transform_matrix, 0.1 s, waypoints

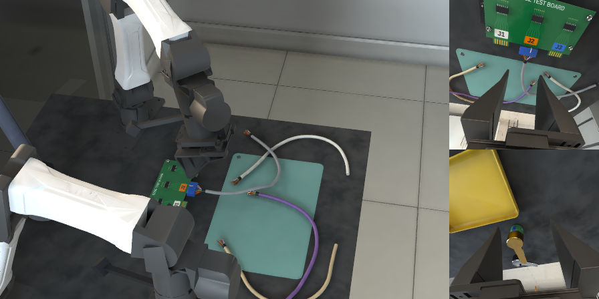R 394 -296 121, 3 -5 -100, 1 100 -5, 75. L 292 101 104, 19 1 -98, -13 99 -1, 44. Camera 762 -874 1116, -28 69 -67, 94 35 -4
right matrix: -1.000 0.006 0.028 0.394 0.004 0.998 -0.055 -0.296 -0.028 -0.055 -0.998 0.121; gripper: 0.075
left matrix: -0.972 -0.135 0.192 0.292 -0.135 0.991 0.013 0.101 -0.192 -0.014 -0.981 0.104; gripper: 0.044

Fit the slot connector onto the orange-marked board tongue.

left matrix: -0.972 -0.138 0.189 0.294 -0.139 0.990 0.009 0.103 -0.189 -0.017 -0.982 0.119
